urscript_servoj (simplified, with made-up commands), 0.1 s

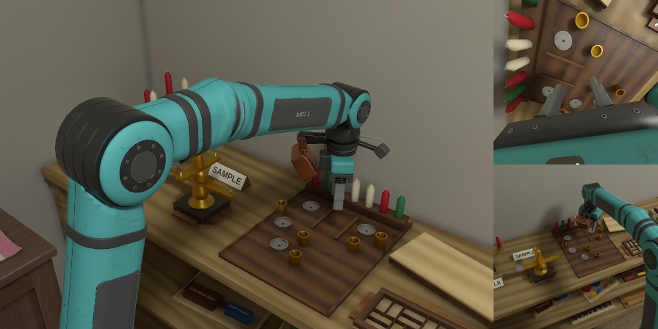R joints -2 10 97 0 73 -128, 746 28 113, 0 0 -100, -76 -65 0, 50. Camera -80 -537 782, 60 62 -51, 71 -70 -2
servoj([-0.0405, 0.1713, 1.6985, 0.0026, 1.2704, -2.2381])
rq_move(139)

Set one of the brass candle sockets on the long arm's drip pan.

servoj([0.0450, 0.2154, 1.6773, 0.0019, 1.2492, -2.5154])
